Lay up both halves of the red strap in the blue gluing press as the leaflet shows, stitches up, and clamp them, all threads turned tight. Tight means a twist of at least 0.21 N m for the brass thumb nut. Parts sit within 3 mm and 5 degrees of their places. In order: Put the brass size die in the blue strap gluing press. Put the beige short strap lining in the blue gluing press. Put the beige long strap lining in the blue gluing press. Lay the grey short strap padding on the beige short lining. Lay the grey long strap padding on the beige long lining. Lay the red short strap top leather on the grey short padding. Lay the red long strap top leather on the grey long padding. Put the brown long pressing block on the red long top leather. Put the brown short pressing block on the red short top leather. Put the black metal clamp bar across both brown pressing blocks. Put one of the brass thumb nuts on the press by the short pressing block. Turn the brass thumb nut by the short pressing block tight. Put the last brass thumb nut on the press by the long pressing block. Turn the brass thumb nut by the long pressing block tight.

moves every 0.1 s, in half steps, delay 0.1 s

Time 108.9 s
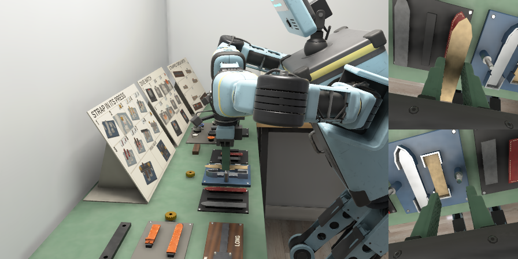C517 R529602538500600500513500599035e534532615 L521604497501600500514500599023e539538423

R525542562 L512498587e453488577
R516548535 L511520572e461496570
R508532515 L506542546e471514544
L503556521e480528526
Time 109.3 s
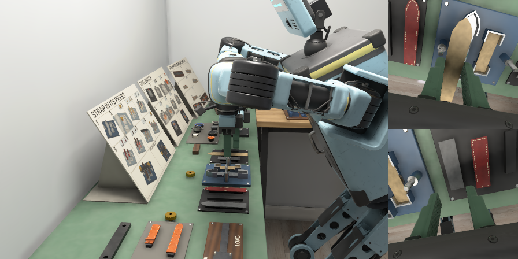C517 R535610553500600500514500599035e536535628 L524604516501600499514501599023e528534440

L501560507e487532509
L499552502502500501500e491528504
L500532500
hold
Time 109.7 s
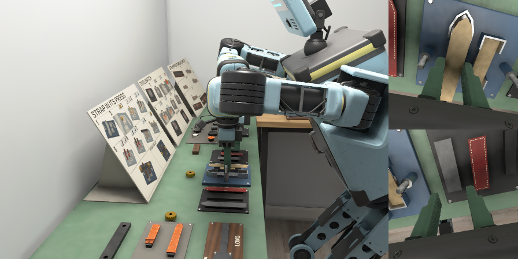C517 R535612553501600500514500599035e536535628 L524616519501600500514500599023e525541444

hold
hold
R481520502 L498502499
R464542504 L496506500
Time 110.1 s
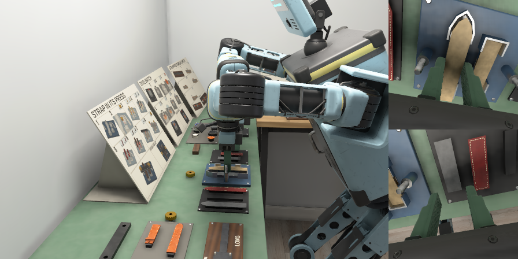C517 R535612553501600500513500599035e536535628 L524617519501600500514500599023e525541444

R466550505 L497512501
R478544504 L499514502
R490526502 L500514500
L500512500
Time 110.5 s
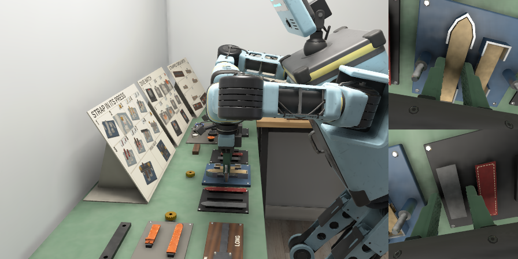C517 R529622554501600500514500599035e534542628 L524620519501600500514500599023e524543444

hold
R500500500 L500502500
hold
hold
R500500500500500500485 L500500500500500500512
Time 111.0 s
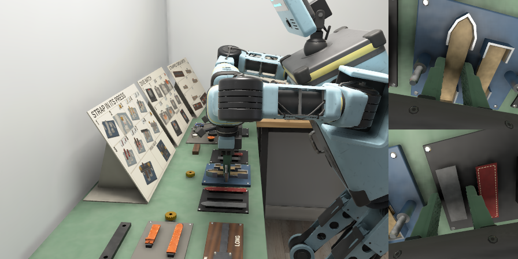C517 R529622554501600500514500599035e534543628 L524621519501600500514500599023e524544444

hold
hold
hold
L500484500
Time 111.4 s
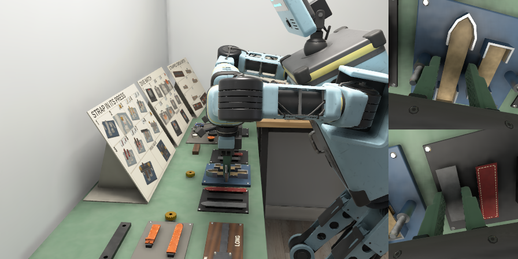C517 R529622554501600500514500599023e534543628 L524621519501600500514500599035e524544444

L500458500
R500484500 L501432498
R500454500 L501414494e517452488
R499428493 L502426474e525458472
